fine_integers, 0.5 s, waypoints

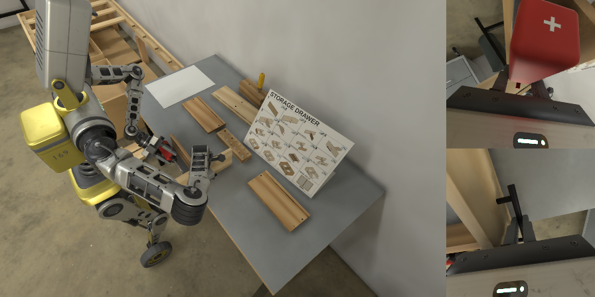R 327 -286 56, 0 0 -100, -1 -100 0, 11. L 271 -98 61, 48 -72 -51, 73 1 68, 42. Base. Camera 91 -765 1001, 34 49 -80, 82 -58 0
32701,-28559,5562,-31408,93,78,1082,27119,-9779,6079,17000,12340,-438,4167,0,0,0

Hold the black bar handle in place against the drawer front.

32688,-28550,5608,-31407,92,74,0,27533,-10064,5082,17025,12333,-418,124,-8,0,1
